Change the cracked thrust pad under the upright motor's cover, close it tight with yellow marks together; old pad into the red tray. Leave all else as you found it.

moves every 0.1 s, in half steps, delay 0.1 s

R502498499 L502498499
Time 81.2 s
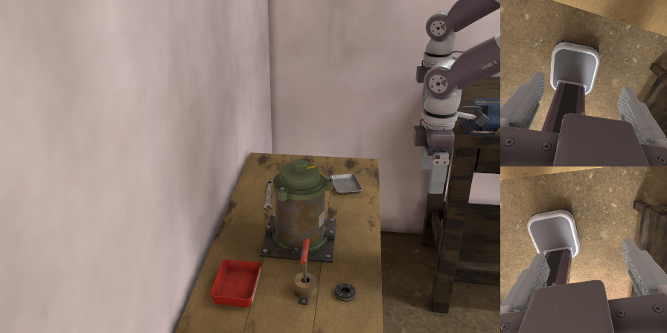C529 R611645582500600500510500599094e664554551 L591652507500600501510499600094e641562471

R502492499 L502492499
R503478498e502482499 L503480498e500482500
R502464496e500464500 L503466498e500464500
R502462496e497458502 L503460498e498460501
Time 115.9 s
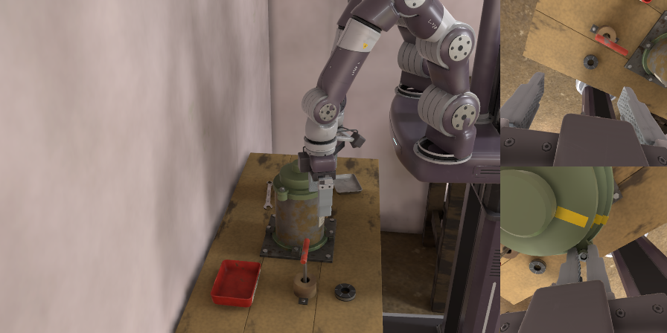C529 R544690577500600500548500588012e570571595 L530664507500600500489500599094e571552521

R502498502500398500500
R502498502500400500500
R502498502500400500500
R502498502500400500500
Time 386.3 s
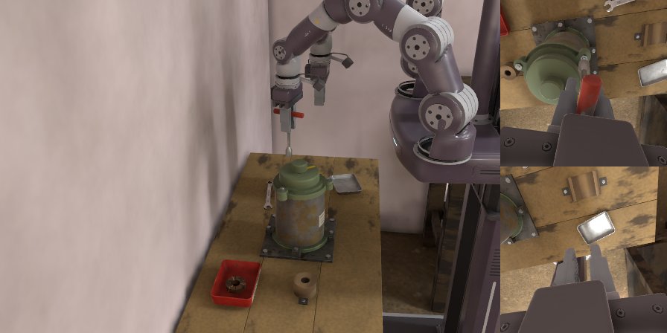C529 R545664653500600500523500597018e587553637 L517662601499600500548500588019e564567565

L494480480500490500500
L484462459500478500500
L472458434500466500500
L463462417500456500500
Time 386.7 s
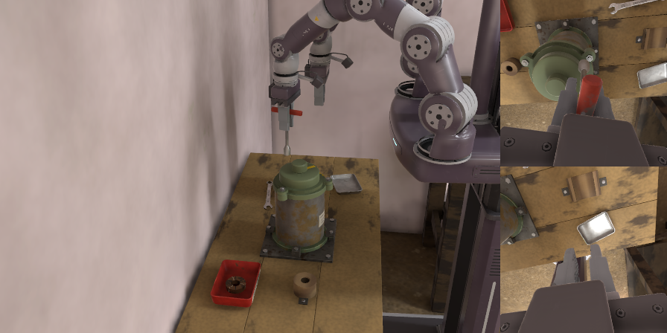C529 R545664653500600500523500597018e587553637 L515658597500600500541500591019e564565562

L462470407500450500500
L464478403498448500500
L476498402498444500500
L488518403500440500500
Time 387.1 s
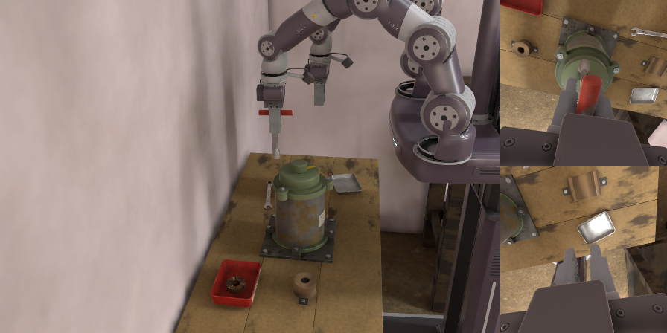C529 R545664653500600500523500597018e587553637 L507652577500600501505499600019e562561552

L502540409500440500500
L515558418498442500500
L524572430498448500500
L529578437498452500500
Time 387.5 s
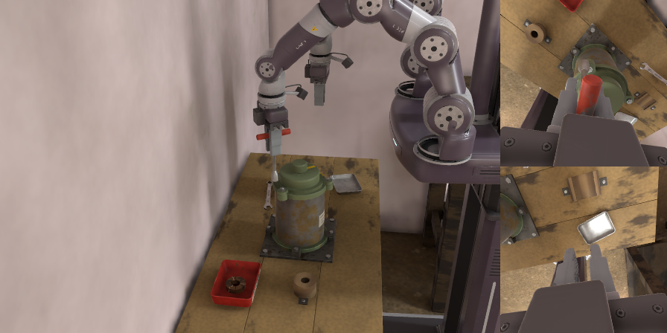C529 R545664653500600500523500597018e587553637 L506660557500600501461499592019e560562544

L533578439498452500500
L533578439500452500500
L533580439500452500500
L533578441498452500500
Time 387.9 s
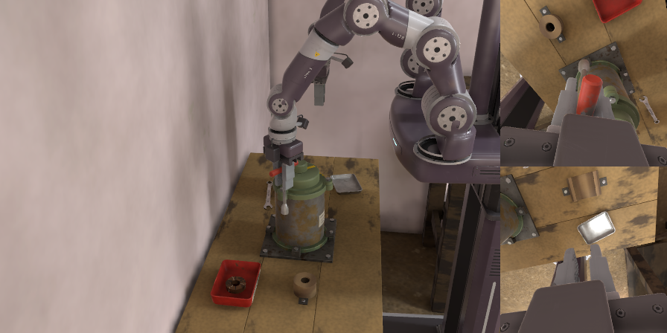C529 R545664653500600500523500597018e587553637 L512678544500600501430500572019e556567538

L533580441498452500500
L531578441500452502500
L529572445500456502500
L526562452498462500500
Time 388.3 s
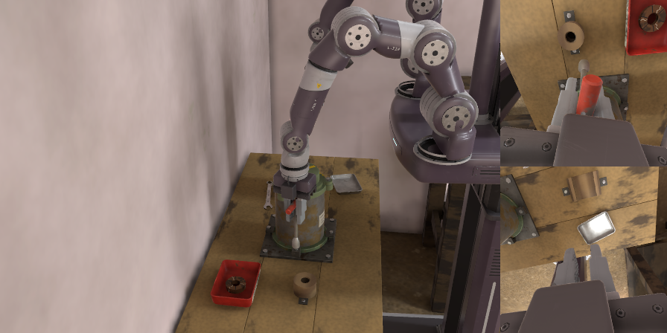C529 R545664653500600500523500597018e587553637 L518696531500600501409500542019e550576531

L521548462498470500500
L516536473498478500500
L511518487
L506504497
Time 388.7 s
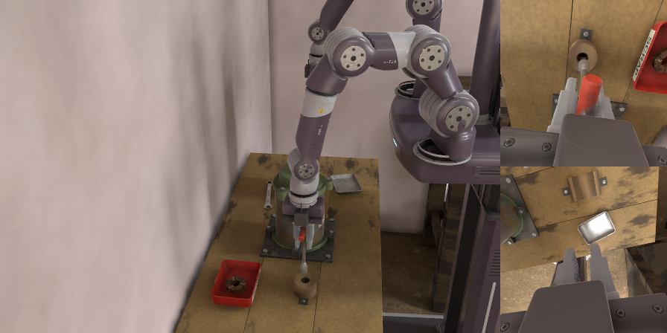C529 R545664653500600500523500597018e587553637 L522707522500600500402500520019e546584525

hold
hold
hold
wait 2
L502498502
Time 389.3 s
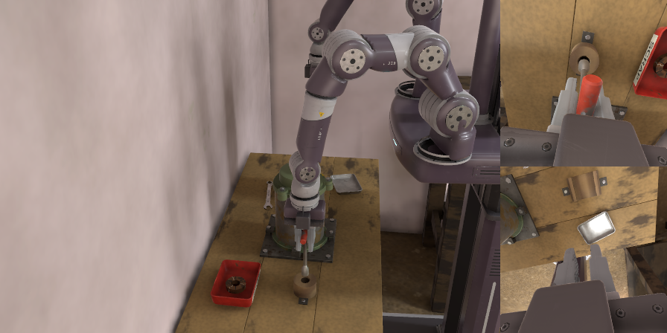C529 R545664653500600500523500597018e587553637 L523708521500600500402500519019e546585525

hold
hold
hold
L502510502
L502522504
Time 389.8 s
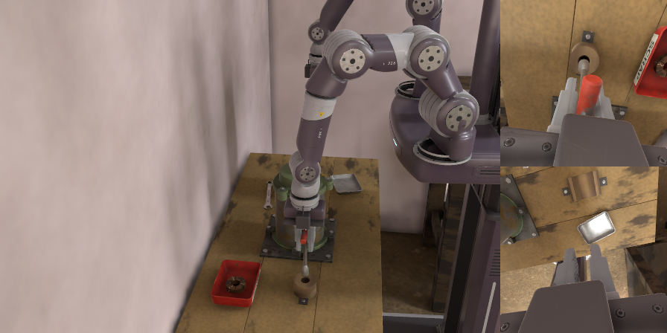C529 R545664653500600500523500597018e587553637 L523708522500600500402500519019e546585525

L502524504
L502520502500498502500
L502520502
L502518500
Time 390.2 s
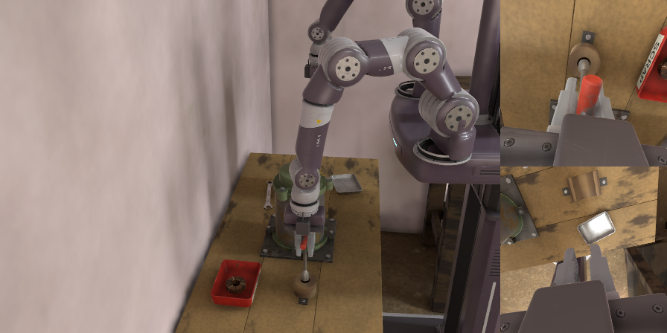C529 R545664653500600500523500597018e587553637 L523713522500600500402500518019e544589525

hold
L502500500
hold
hold
L502514500
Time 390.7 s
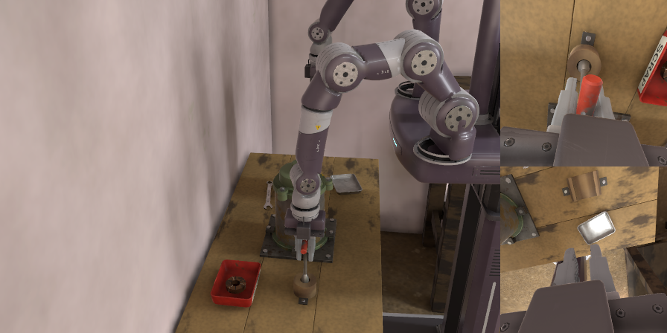C529 R545664653500600500523500597018e587553637 L523716522500600500402500518019e543592525

L502530500
L502534500
L500528500
L502514500
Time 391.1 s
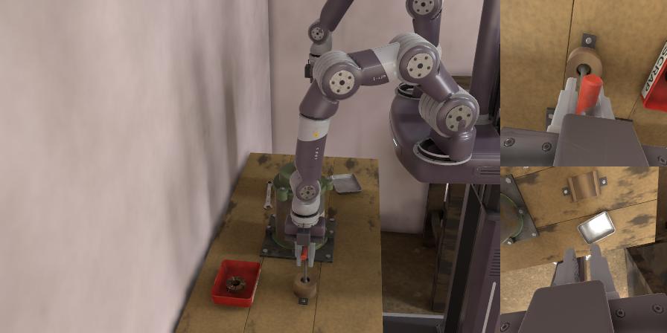C529 R545664653500600500523500597018e587553637 L523722522500600500402500518019e541597525

L502502500
hold
hold
L502498500500500500531
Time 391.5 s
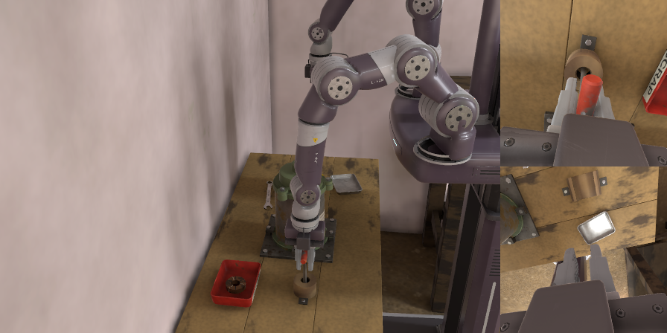C529 R545664653500600500523500597018e587553637 L523724522500600500402500518019e540599525

hold
hold
hold
L502494500
